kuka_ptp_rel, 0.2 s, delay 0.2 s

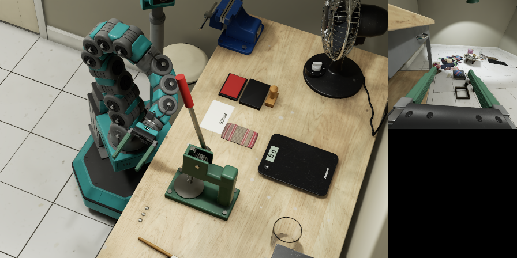R joints -37 -8 2 36 -80 29 -60, 411 -125 760, 58 -79 -22, -81 -59 0, 80. Torso joints 125. Camera 1593 -474 2512, -55 27 -79, 38 92 5

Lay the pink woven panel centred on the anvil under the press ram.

PTP_REL {A1 0.15, A2 0.03, A3 0.02, A4 0.03, A5 -0.12, A6 -0.04, A7 0.17}
SET_torso({t1 18.0})
